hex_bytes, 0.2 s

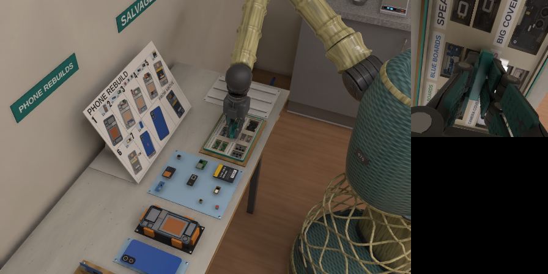R 104 1018 1064, -1 100 0, 92 1 -40, 14. Base. Camera 1904, 0 70 71, 100 0 0

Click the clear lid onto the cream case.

8027FE7CD800800800F08800800800
